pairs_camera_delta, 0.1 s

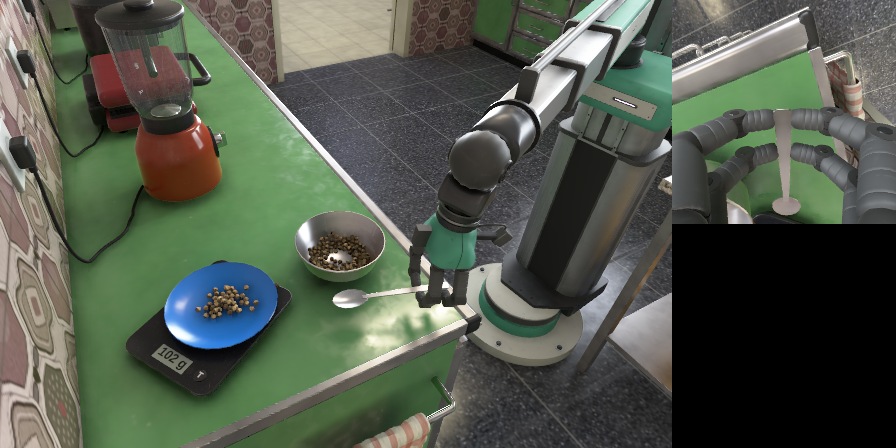R 147 108 727, -13 76 63, 12 64 -76, 9, tips 18 -13 130, 18 12 129, -18 12 136, -18 -12 136. Camera 598, 0 -76 -65

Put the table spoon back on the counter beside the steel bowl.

position x=+0 y=+21 z=+18 rotation rx=+0.0 ry=-0.2 rz=+0.2 grip=-9 thumb thumb_x=+0 thumb_y=+4 thumb_z=-3 index index_x=+0 index_y=-7 index_z=-4 middle middle_x=+0 middle_y=-10 middle_z=-5 ring ring_x=+0 ring_y=+11 ring_z=-5
